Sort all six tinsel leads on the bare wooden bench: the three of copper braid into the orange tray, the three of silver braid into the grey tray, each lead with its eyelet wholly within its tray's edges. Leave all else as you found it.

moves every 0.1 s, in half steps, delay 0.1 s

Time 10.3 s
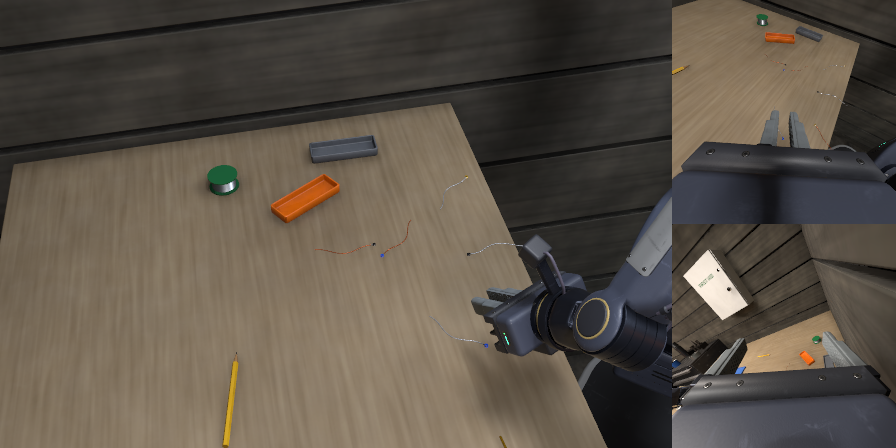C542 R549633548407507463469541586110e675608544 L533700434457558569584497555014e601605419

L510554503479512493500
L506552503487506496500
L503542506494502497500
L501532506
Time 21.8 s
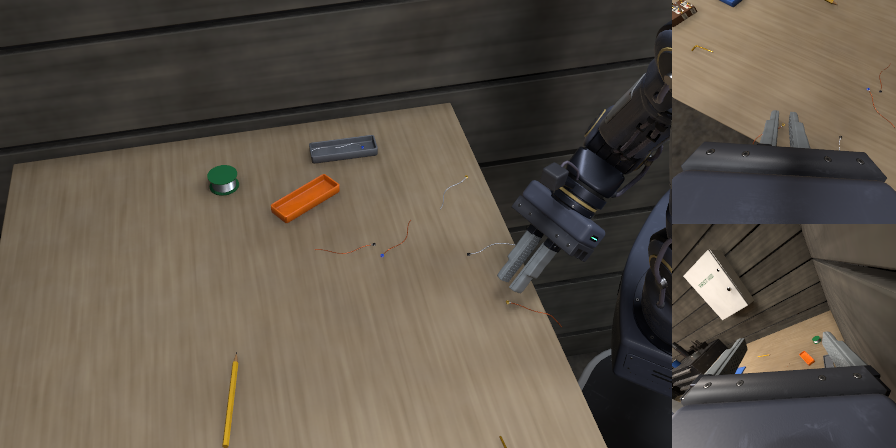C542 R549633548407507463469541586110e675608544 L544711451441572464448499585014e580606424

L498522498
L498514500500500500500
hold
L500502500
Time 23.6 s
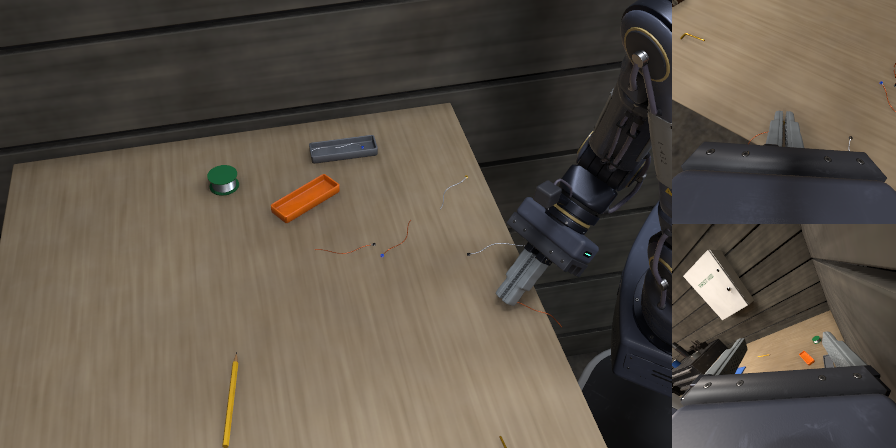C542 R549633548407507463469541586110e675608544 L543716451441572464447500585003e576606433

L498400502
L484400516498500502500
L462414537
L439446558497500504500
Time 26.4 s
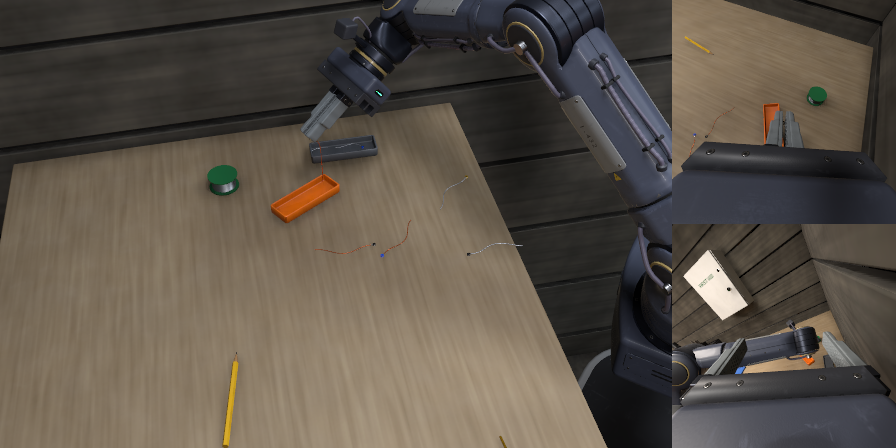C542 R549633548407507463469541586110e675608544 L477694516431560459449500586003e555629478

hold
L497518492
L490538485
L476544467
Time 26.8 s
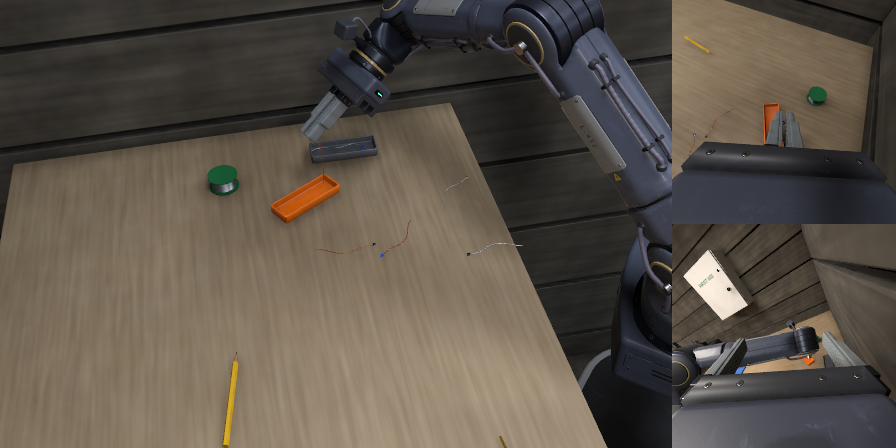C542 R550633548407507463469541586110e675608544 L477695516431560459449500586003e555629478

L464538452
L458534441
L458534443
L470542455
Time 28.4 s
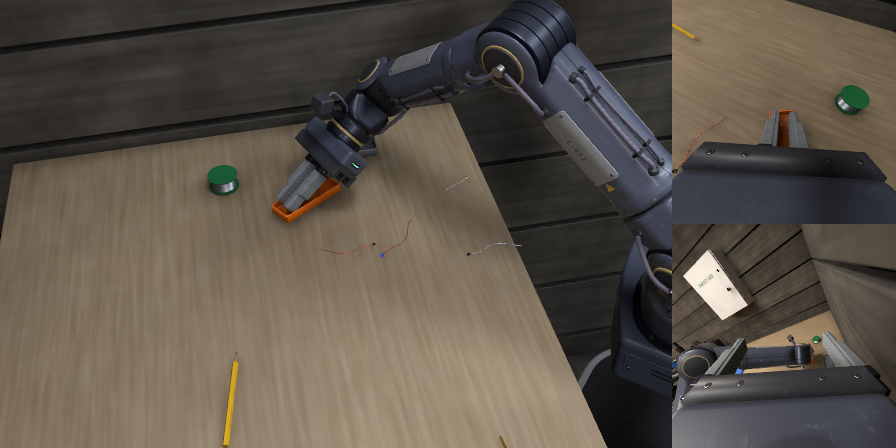C542 R549633548407507463469541586110e675608544 L467714502431559459449500586013e547634476

L552454463502498498500
L574470446502496498507
L585488439503494496500
L590500434503492496500
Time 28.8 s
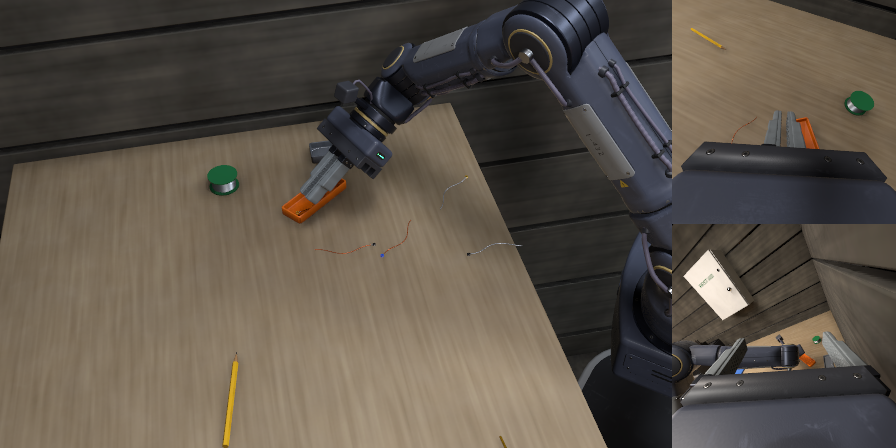C542 R550633548407507463469541586110e675608544 L479706494432561459448500585007e553624468

L592502434501492496500
L590504434501494496500
L581508441501494496500
L559520456501494496500
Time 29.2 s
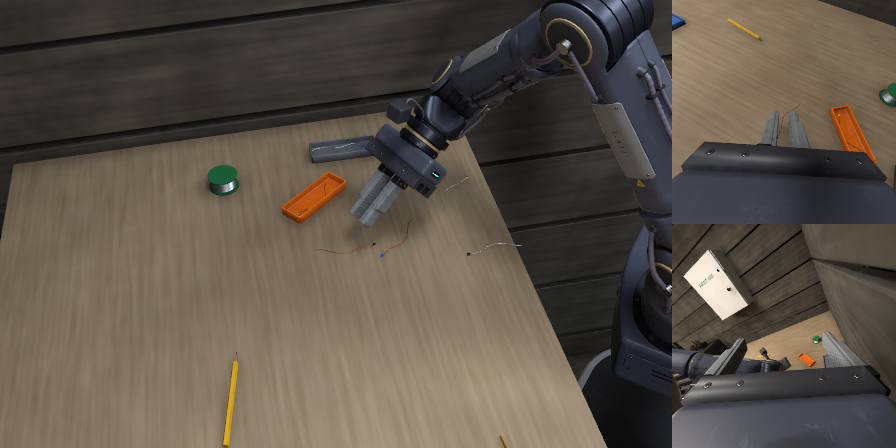C542 R549633548407507463469541586110e675608544 L497707481435564458445499583014e561615457

L531532476
L509536489
L497532494
L496520497
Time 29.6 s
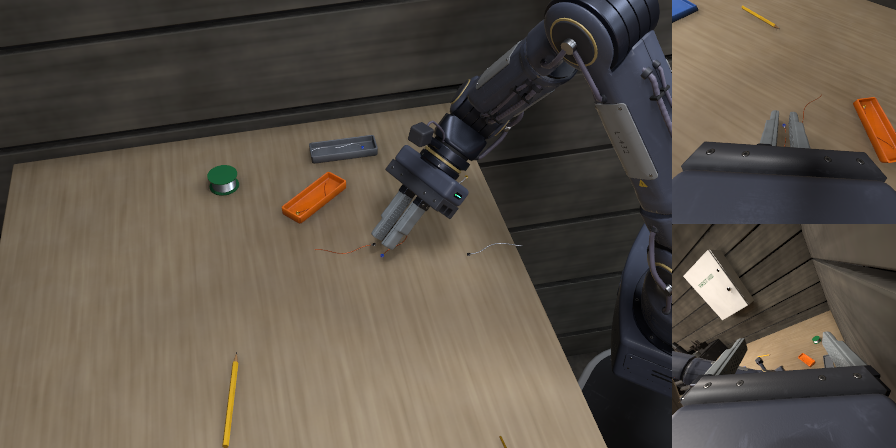C542 R549633548407507463469541586110e675608544 L503713476437565456443500582014e562615456

L498514496
hold
L500502498
hold
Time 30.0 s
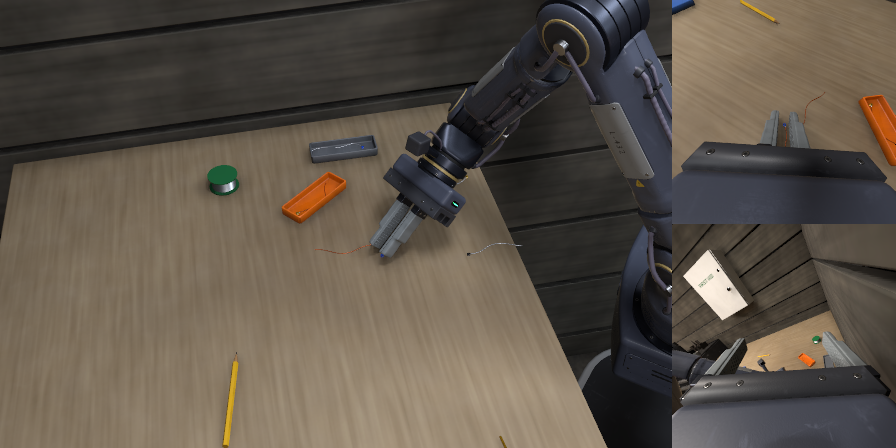C542 R549633548407507463469541586110e675608544 L502716476438565456443500582014e560616458

hold
hold
L500504500
L498510502
L498512500
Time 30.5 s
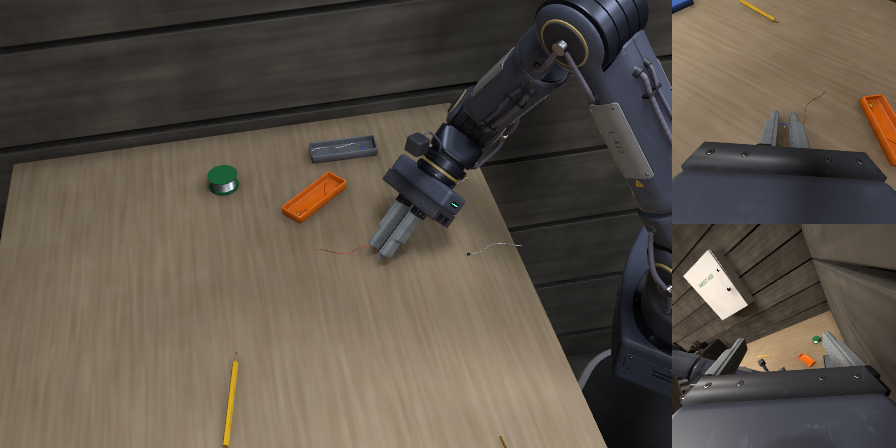C542 R549633548407507463469541586110e675608544 L502717476438565456443500582014e560616458

L500510500
hold
hold
L502500498500500500486
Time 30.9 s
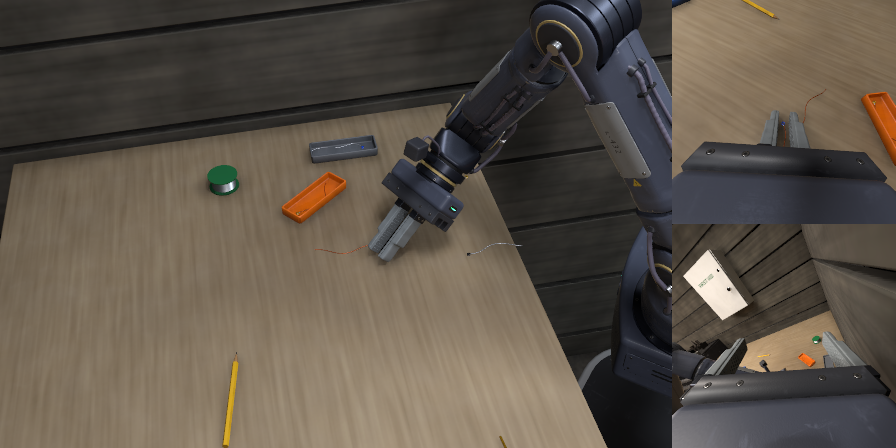C542 R549633548407507463469541586110e675608544 L501718476437565456443500582014e559617460

hold
hold
hold
hold
hold
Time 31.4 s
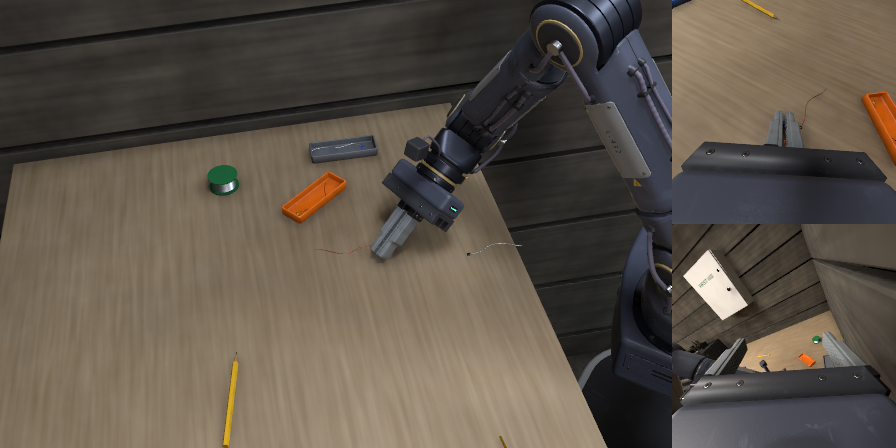C542 R549633548407507463469541586110e675608544 L502718476437565456443500582003e559617460

L500496498
L500474498
L500446500
L502416500
L500400502
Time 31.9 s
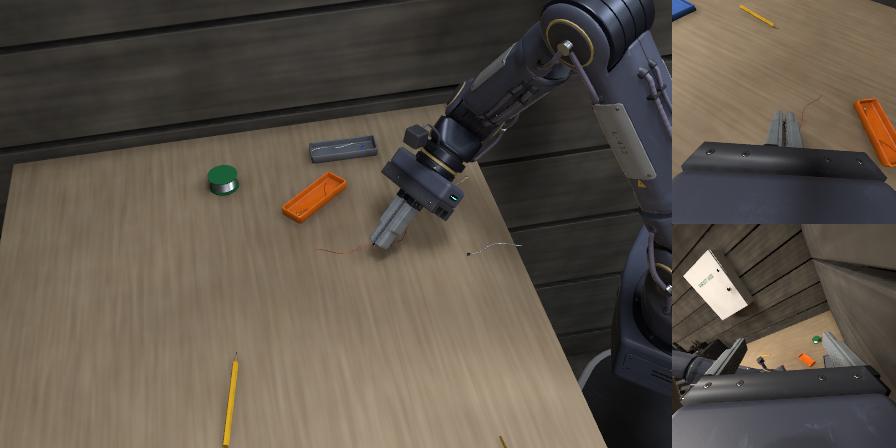C542 R549633548407507463469541586110e675608544 L501711476438565456443500582003e561615457

L488400520500506502500
L473412544498514502500
L455446570498524502500
L443476592499530504500
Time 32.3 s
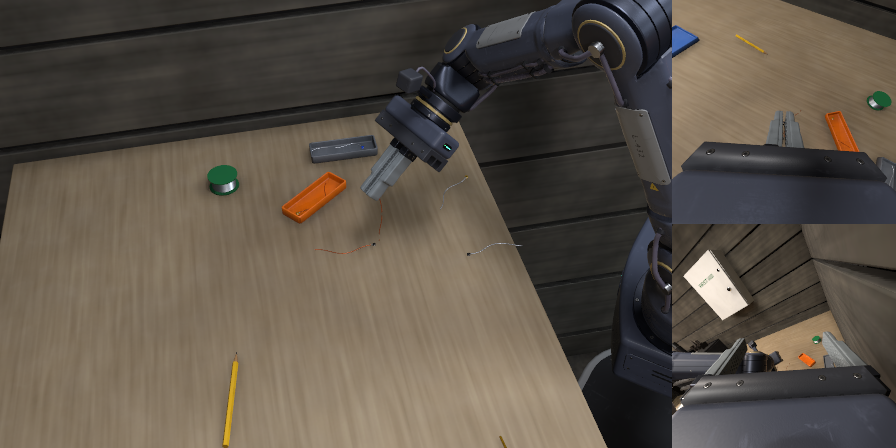C542 R549633548407507463469541586110e675608544 L498692483434564461449500586003e567611448

L438494601497532506500
L439498603499534506500
L445500592499532506500
L451504577501528506500
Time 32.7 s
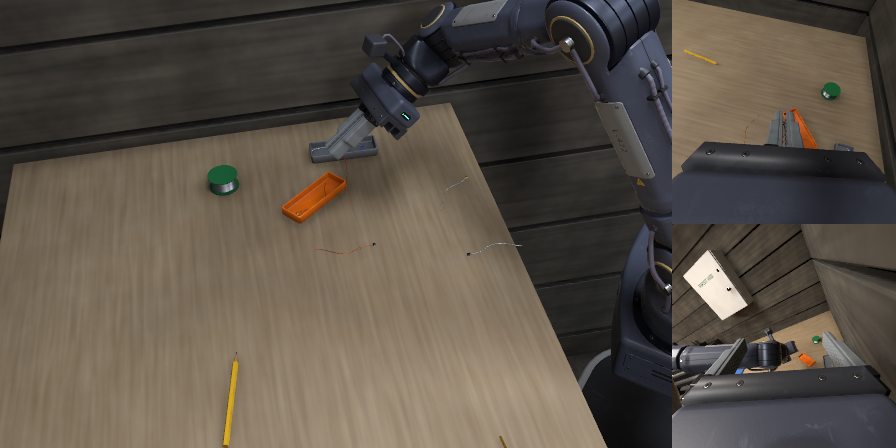C542 R549633548407507463469541586110e675608544 L485690503425562476469500595003e562615457

L465510557501520504500
L477516537500514502500
L490516519
L499512504e502504512
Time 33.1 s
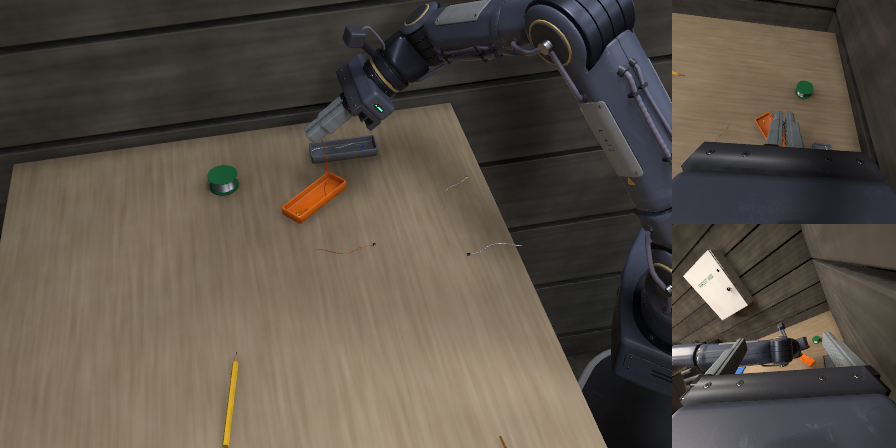C542 R549633548407507463469541586110e675608544 L478693514421560485482500598003e558619463

L502506498
hold
L500500500
hold
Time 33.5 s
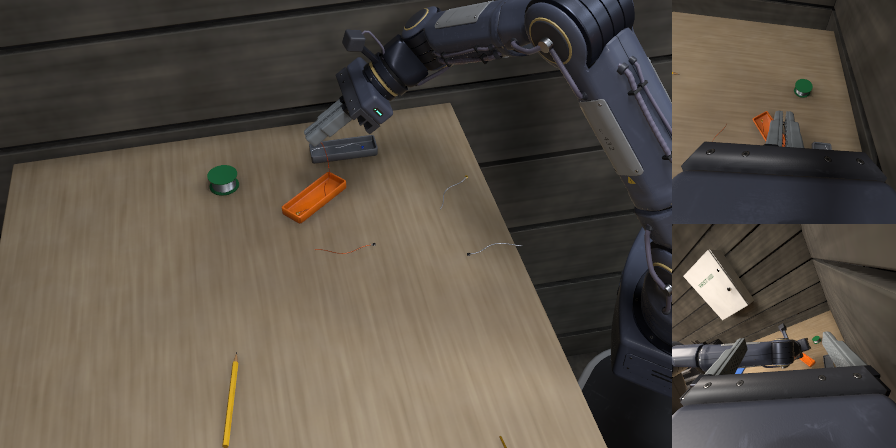C542 R549633548407507463469541586110e675608544 L478694514421560485482500598003e558619464

hold
L512502502
L519508506
L512520502
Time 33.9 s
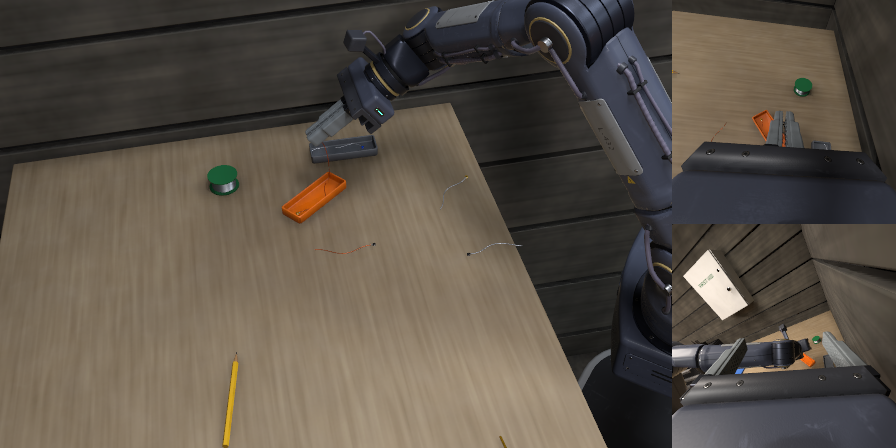C542 R549633548407507463469541586110e675608544 L479694515421560485482500598003e558619465

L499532492
L482538470
L472536453
L463534444
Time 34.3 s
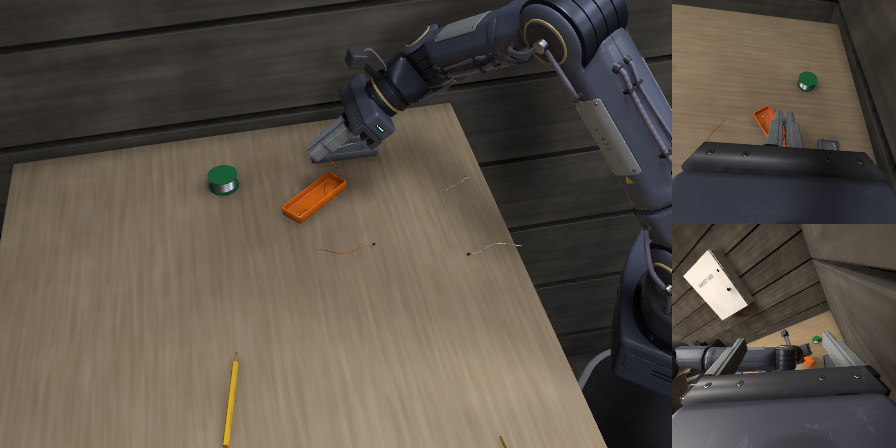C542 R549633548407507463469541586110e675608544 L477701512421560485482500598003e557621466

L465536444
L475544459
L489550477
L501544496
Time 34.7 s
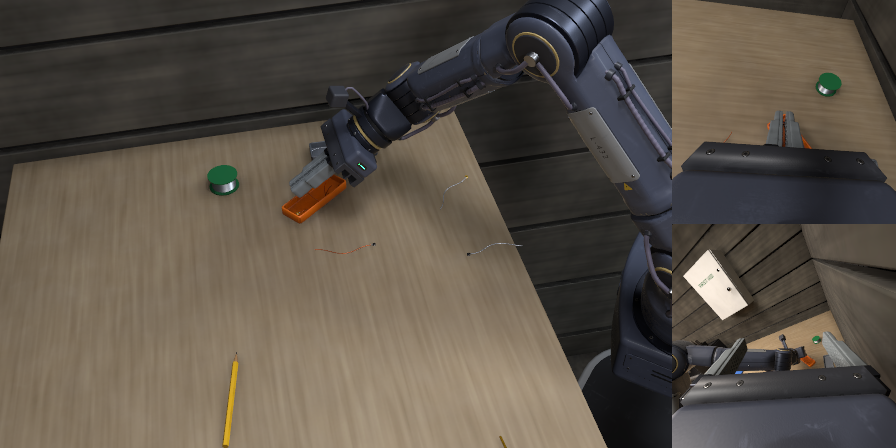C542 R549633548407507463469541586110e675608544 L471710502421560485482500598003e553622464

L508532503
L508516503
hold
hold
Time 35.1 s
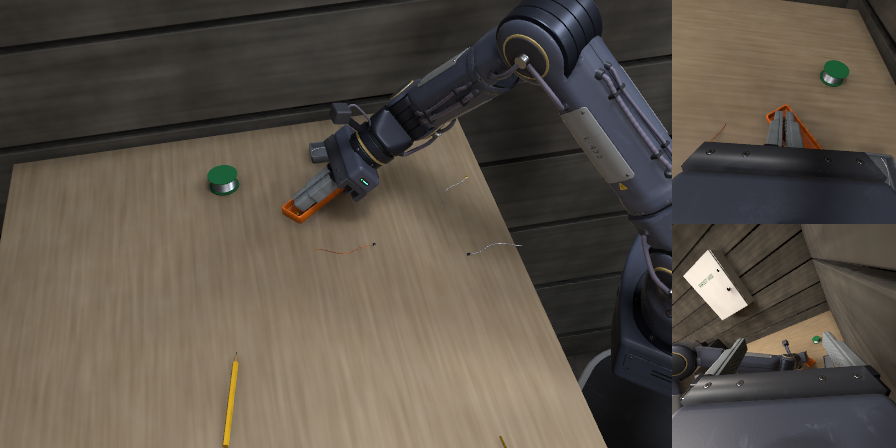C542 R549633548407507463469541586110e675608544 L472716503421560485482500598003e551625467

hold
L500498500500500500510
L500498500500500500505
L502490498
L502476498
